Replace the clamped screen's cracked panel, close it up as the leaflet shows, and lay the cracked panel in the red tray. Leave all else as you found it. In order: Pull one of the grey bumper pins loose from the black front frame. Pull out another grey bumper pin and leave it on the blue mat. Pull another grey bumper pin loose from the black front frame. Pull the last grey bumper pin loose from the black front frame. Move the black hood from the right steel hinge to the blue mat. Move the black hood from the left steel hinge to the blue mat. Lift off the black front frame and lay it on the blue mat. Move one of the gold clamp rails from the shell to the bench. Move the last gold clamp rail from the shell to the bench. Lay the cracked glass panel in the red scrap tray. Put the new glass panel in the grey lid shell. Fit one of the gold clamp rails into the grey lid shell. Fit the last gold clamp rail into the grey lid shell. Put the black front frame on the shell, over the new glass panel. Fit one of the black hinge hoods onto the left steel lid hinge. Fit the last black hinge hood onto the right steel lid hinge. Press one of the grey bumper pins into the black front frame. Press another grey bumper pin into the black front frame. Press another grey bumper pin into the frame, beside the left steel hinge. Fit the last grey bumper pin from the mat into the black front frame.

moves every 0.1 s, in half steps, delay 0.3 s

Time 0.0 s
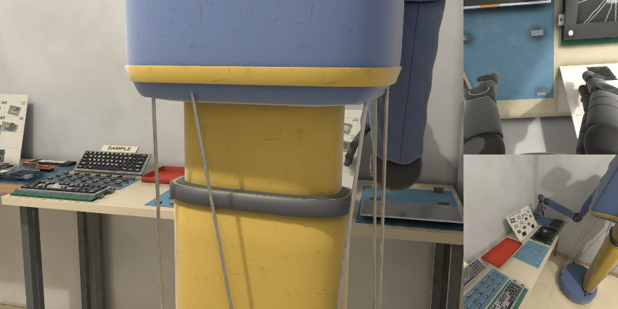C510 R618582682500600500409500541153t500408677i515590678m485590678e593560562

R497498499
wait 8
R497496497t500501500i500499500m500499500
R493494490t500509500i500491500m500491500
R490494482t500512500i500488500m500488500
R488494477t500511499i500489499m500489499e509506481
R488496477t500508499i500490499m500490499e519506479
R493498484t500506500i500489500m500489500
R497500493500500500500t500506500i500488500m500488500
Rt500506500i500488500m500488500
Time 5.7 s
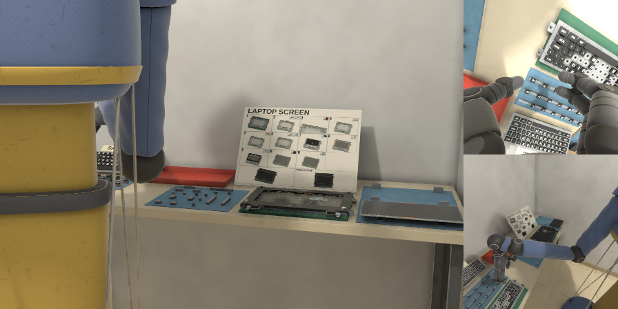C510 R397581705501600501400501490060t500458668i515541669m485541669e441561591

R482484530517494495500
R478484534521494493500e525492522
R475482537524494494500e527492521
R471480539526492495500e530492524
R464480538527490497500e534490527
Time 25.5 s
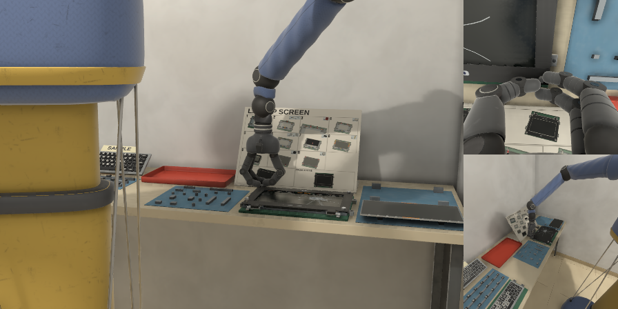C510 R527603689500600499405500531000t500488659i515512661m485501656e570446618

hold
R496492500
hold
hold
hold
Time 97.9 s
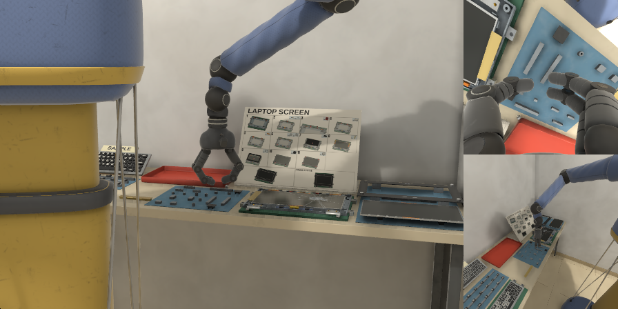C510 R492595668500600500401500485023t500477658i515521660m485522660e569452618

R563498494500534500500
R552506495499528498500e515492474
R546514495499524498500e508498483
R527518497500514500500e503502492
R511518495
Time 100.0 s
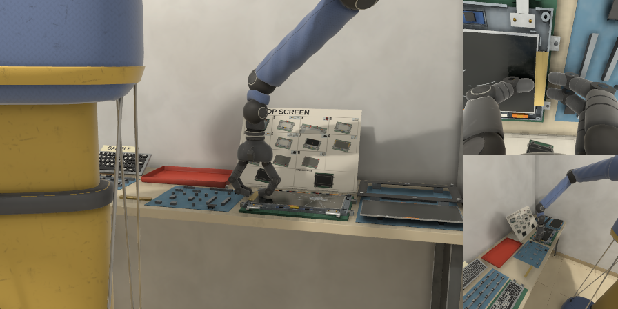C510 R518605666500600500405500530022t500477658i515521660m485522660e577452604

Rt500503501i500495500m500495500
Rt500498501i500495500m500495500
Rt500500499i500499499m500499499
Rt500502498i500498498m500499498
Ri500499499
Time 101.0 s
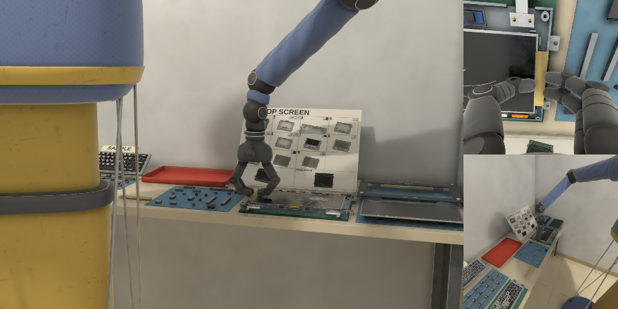C510 R518605666500600500405500530012t500480658i515515660m485515660e577452604

R466474508500482500500
R445472515499474498500
R431470521499468498500e475502548
R427480523500464500500e469502555
R428490520500460500500
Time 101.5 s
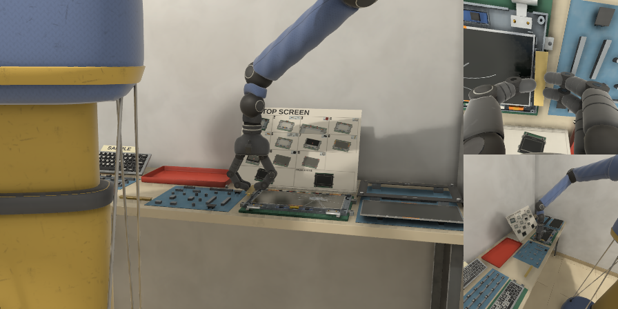C510 R515599667500600500403500524012t500481658i515515660m485515660e577450604

R424496520500460500500
R422496521500462500500
R419496524500460500500
R419496524500460500500e451512563
R419496524500462500500e447508564
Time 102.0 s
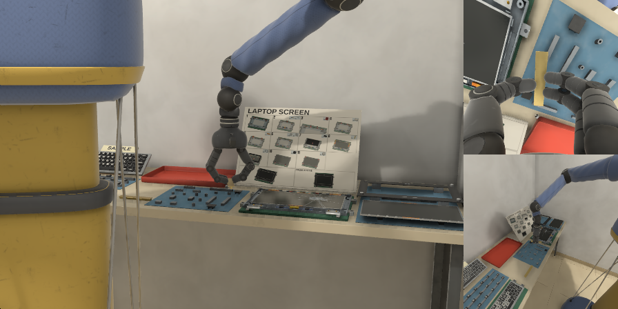C510 R497596673500600500400500491012t500481658i515515660m485515660e569452617

R417496525502462499500
R419498524502460499500
R419498524500460500500
R419496524500460500500
R419496524500462500500e441506554
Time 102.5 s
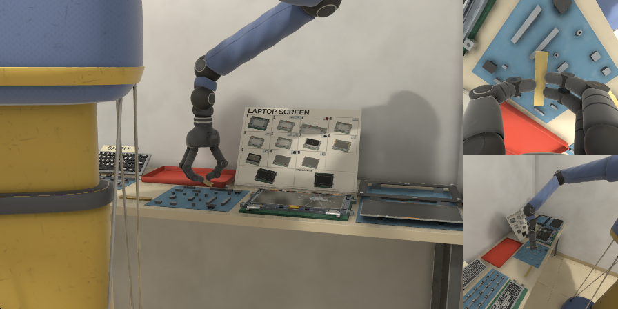C510 R478596679500600500408500460012t500481658i515515660m485515660e557455634

R419496524500462500500e438504553
R417496525500460500500e435504552
R422498521500460500500e438506547
R428500520502462499500e440502543
R428510520503464501500
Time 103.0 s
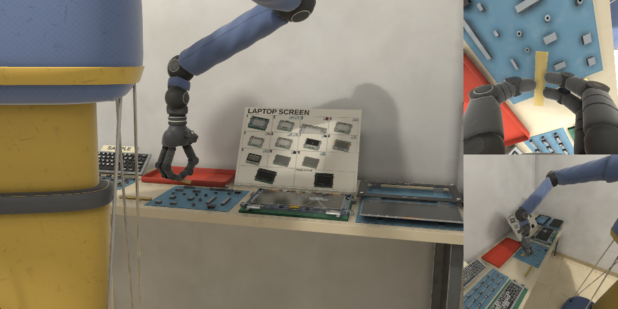C510 R456596687500600500431500428012t500481658i515515660m485515660e541457649

R428518520501466502500
R442522517500470500500
R457520512502476499500
R476520504
R489516500500496500500
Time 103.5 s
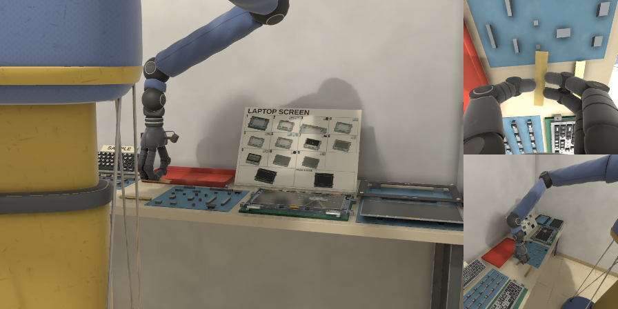C510 R436598693500600500459500409012t500481658i515515660m485515660e524459660

R499508498
R498502496
hold
hold
R496504500
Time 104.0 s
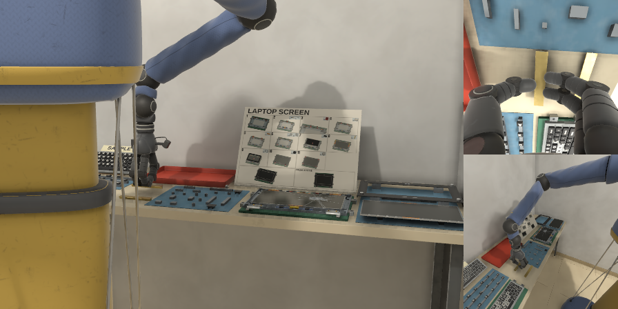C510 R431603695500600499470500405012t500481658i515515660m485515660e517462663

R496510500t500502499m500498500
R495514498i500498500m500499500
R497512497
R499508498
R499504498i500499499
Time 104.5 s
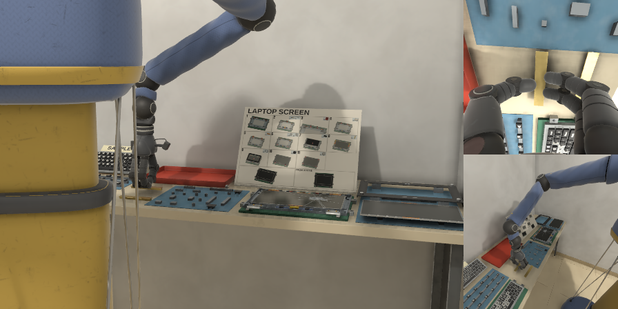C510 R430605695500600499469500405012t500481658i515515660m485515660e516463663

R499502498t500501499
R497502497
hold
R499500498
hold
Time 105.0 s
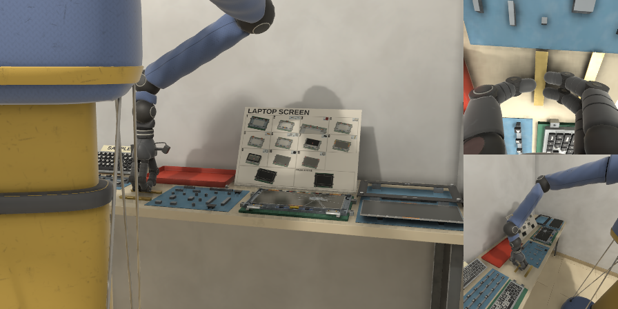C510 R430608695500600500469500405012t500481658i515515660m485515660e516465663

hold
R503498497
R508498494
R511498495
R508498494t500501500
R510498493i500499500
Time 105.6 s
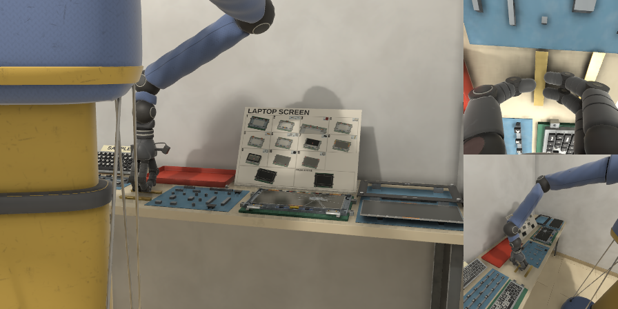C510 R430608695500600500469500405012t500480658i515515660m485515660e516465663

R510498493t500499500i500501500m500501500
R511498495t500497500i500503500m500503500e509496496
R509498496t500499500i500501500m500501500e507496497
R507496497t500494500i500508500m500508500e505496498
R503496497t500496500
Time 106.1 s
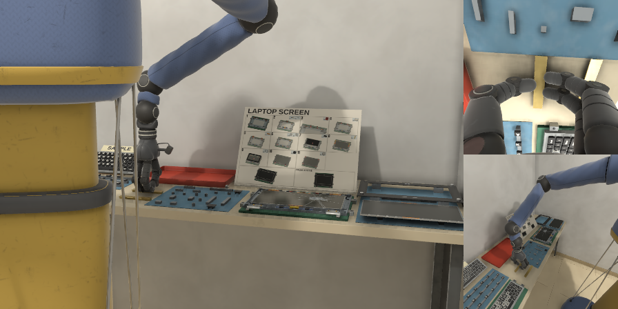C510 R432608694500600500470500405011t500481658i515514660m485514660e518464662

R501496497
R501496497
R501488497
R503478497t500498500i500503500m500503500
R516472493t500489502i500511500m500511500
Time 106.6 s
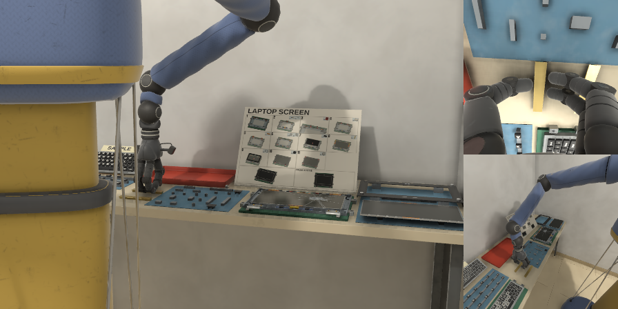C510 R435608694500600500469500405025t500475658i515523660m485523660e520463661

R533468486t500486508i500519513m500519513
R558458479t500478517i500522517m500522517
R573450472t500475515i500525514m500525514
R588446471t500473509i500524506m500524506e583458451
R593450468t500474502i500522501m500522501e584460444
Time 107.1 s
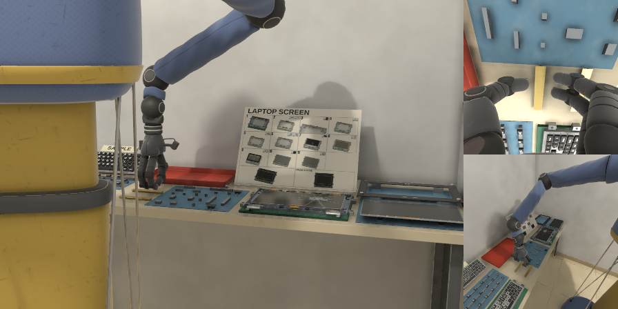C510 R439603692500600500469500405046t500465662i515534664m485534664e524460659

R600460465i500518500m500518500e586462436
R602470464t500490499
R602484464t500495500
R604492463
R608496462t500501500
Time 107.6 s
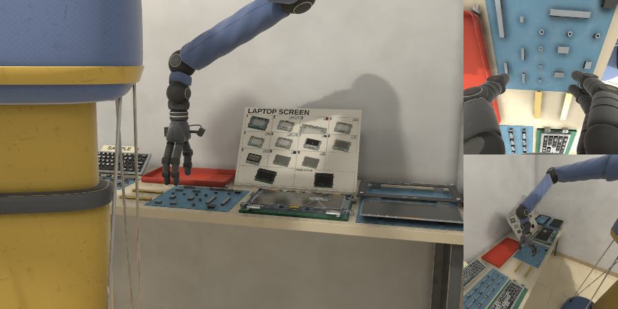C510 R459592686500600500469500405117t500428677i515568678m485568678e546450646

R606496463t500501500e567482418
R606498463e562480418
R605496465e557486416
R606498463e556486412
R606498463e551486412
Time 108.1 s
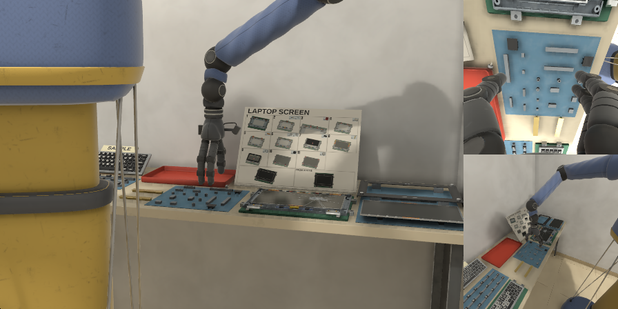C510 R489589675500600500469500405130t500423677i515575678m485575678e565445625

R606498463e546486415
R606496463e540486417
R604496463e538486416
R606496463e532490418
R604498463e528488424
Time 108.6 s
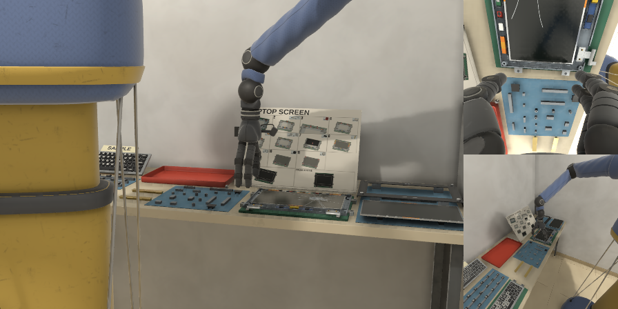C510 R515589667500600500470500405131t500422677i515575678m485575678e579441602

R595500467
R576510474502500499500
R553518481
R528520490
R508516494
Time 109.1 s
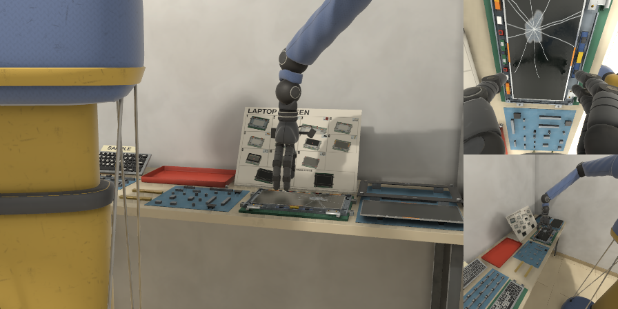C510 R545589657500600499470499405131t500422677i515575678m485575678e587438582

R498508496
hold
hold
R499496498
R499498498
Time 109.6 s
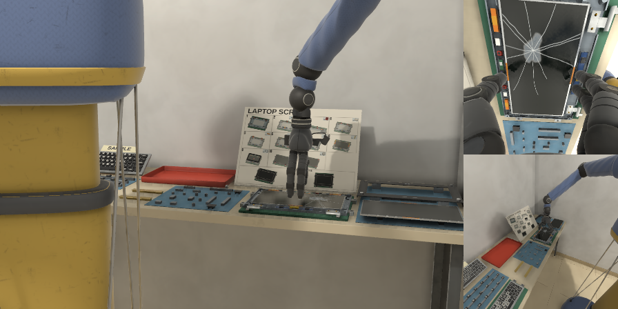C510 R552594655500600500470500405131t500422677i515575678m485575678e588438579

R497508499
R497516499
R499520498
R498520496
R497514497
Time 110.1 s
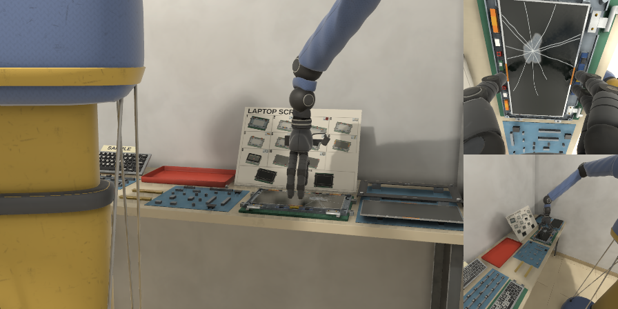C510 R552595655500600500470500405131t500422677i515575678m485575678e588438579

R497506499
R499504498
R498504496
hold
hold
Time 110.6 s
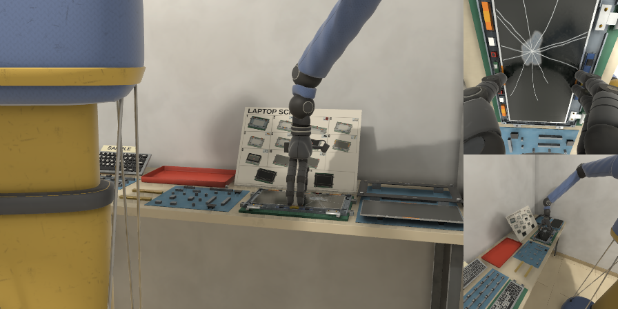C510 R552600655500600500470500405131t500422677i515575678m485575678e587440582

Rt500509500i500492500m500492500
Rt500512500i500488500m500488500
Rt500511500i500488500m500488500
Rt500503501i500496501m500496501
Rt500514503i500488502m500489502
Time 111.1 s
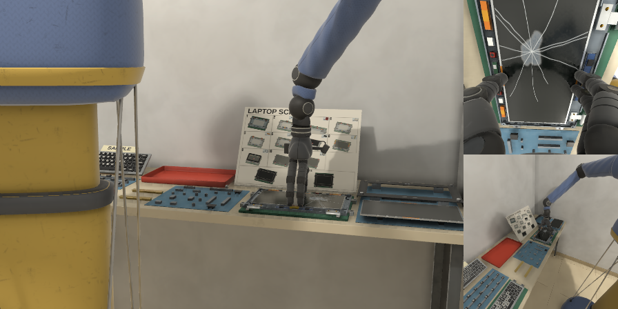C510 R552600655500600500470500405124t500426677i515573678m485573678e587440583

Rt500525502i500480502m500480502
Rt500528501i500477502m500477502
Rt500530500i500475501m500475501
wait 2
R499490498
R497480499
R488470503
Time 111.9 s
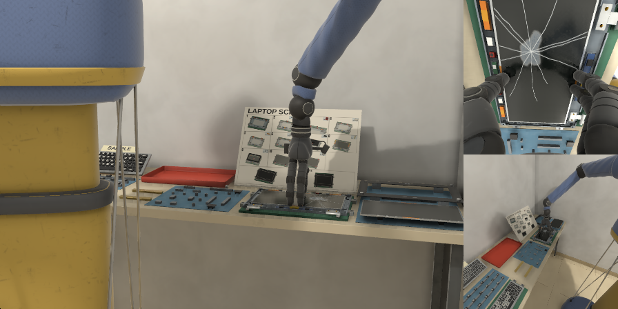C510 R552600655500600500470500405123t500427677i515572678m485572678e587440583

R475462509
R451456517
R431454526
R410464535e482498558
R401476539
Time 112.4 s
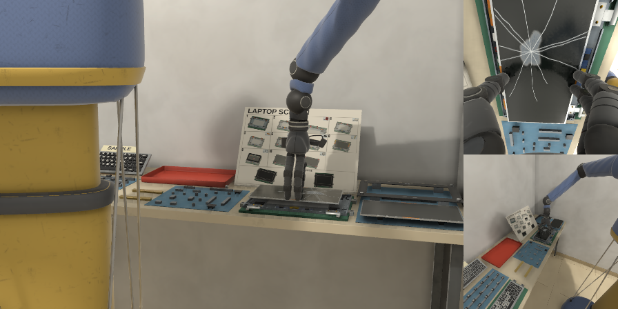C510 R549595656500600500469500405123t500427677i515572678m485572678e587439581

R396486541
R393494540498498501500
R393496540
R395496539e455514587
R393494540e450510590
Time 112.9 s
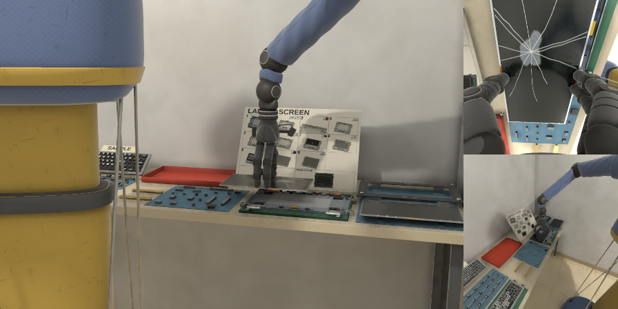C510 R525589666500600500469500405123t500427677i515572678m485572678e583440595

R395496539
R393496540
R393496540
R395496539
R395496539e433514577
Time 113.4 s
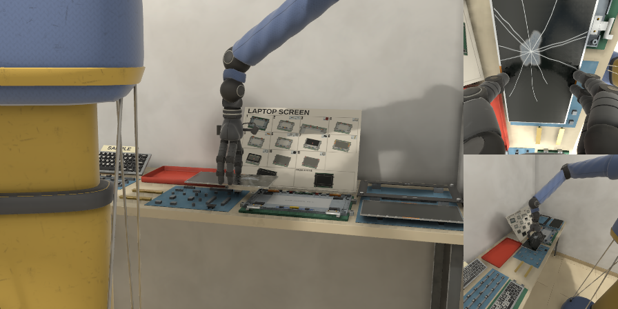C510 R498589677500600500470500405123t500427677i515572678m485572678e570443618

R396494541e427512578
R395494544e424514575
R400496546502498499500e425516568
R407496556e420510567
R431494572
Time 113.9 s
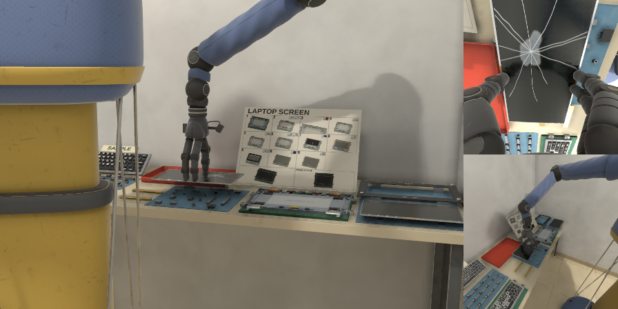C510 R471589688500600499470499405123t500427677i515572678m485572678e553447640

R456494589
R489494601
R512496604
R529494605e461500526
R532494604e459496527
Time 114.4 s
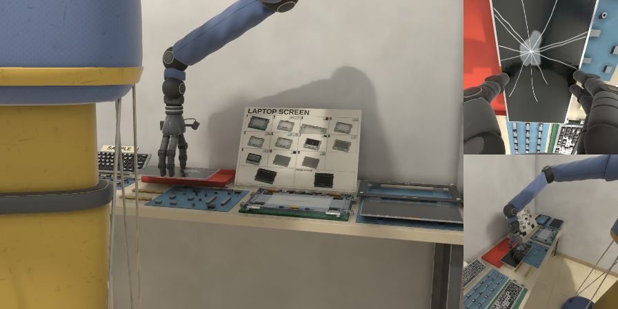C510 R453589707500600500471500404123t500427677i515572678m485572678e533449656

R531494602
R529498592
R523504573
R518512551
R509516526
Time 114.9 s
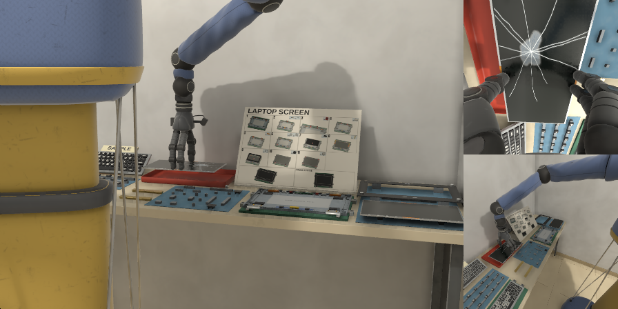C510 R461589735500600499471499404123t500427677i515572678m485572678e523449663

R503516507
R499508498
R498500496
hold
hold
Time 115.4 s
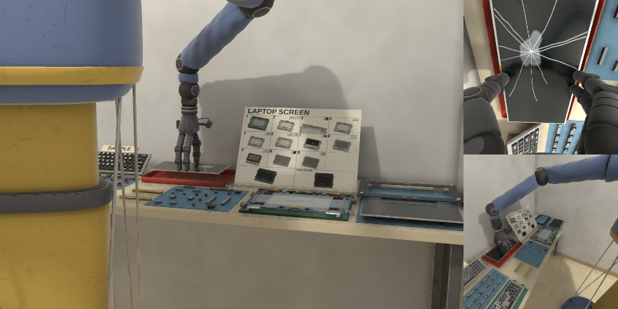C510 R464594745500600500471500404123t500427677i515572678m485572678e516452666

R503500501
R510504502500502500500
R507510501
R502514499
R498516496
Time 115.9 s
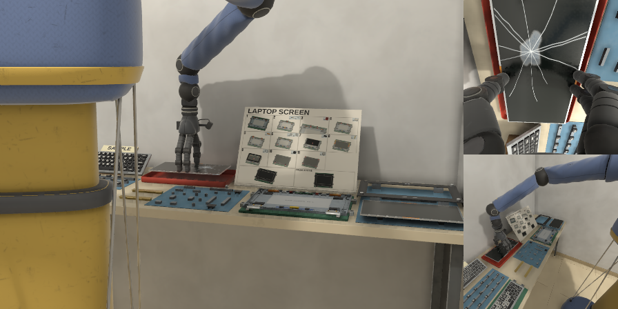C510 R465595745500600500471500404123t500427677i515572678m485572678e516453666

R498516496
R499516498
R499516498
R499512498
R498504496
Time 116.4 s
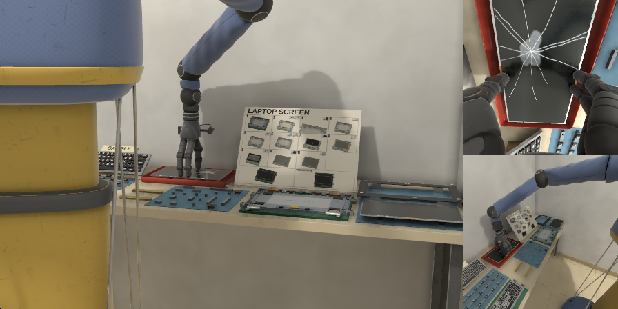C510 R465599745500600500470500405123t500427677i515572678m485572678e514456666

R499502498
R499502498t500522501i500481502m500481502
Rt500507501i500494501m500494501
Rt500499500i500501500m500501500
Rt500498500i500503500m500503500
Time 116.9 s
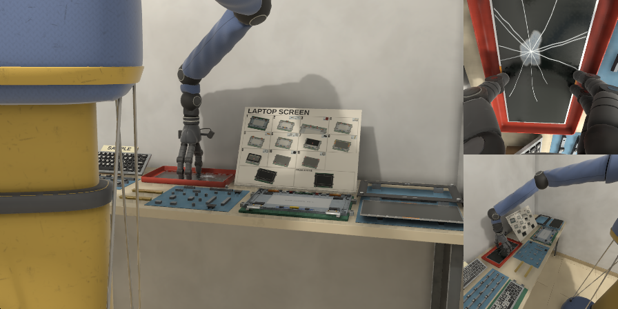C510 R466603746500600500470500405123t500427677i515572678m485572678e513458666

Rt500496500i500504500m500504500
Rt500495500i500505500m500505500
Rt500496500m500504500
Rt500497500i500503500m500503500
Rm500502500
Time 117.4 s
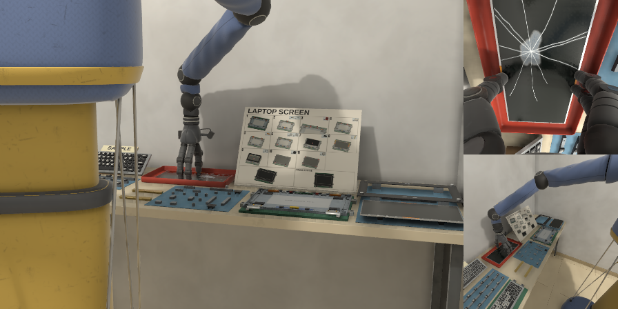C510 R466603746500600500470500405129t500424677i515575678m485575678e513458666

R498488496
R498474496i500501499m500501499
R498458490t500503500i500498500m500499500e509476500
R495448478t500508501i500495501m500495501
R493448453t500503500i500497501m500497501
R489454429t500504501i500495501m500495501
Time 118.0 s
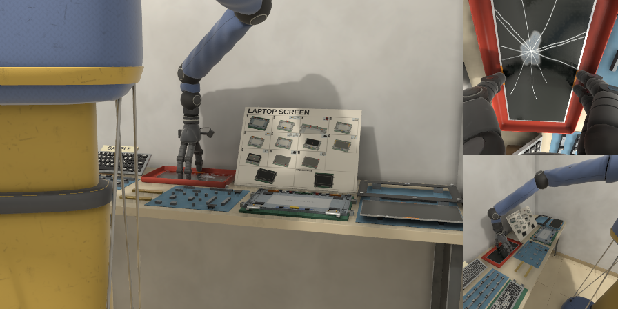C510 R466602745500600500470500405136t500420677i515578678m485578678e514457666

R487466405t500497500i500501500m500501500
R484480389t500498499
R485492385e549500468
R484496383e544500470
R484498383e543502468
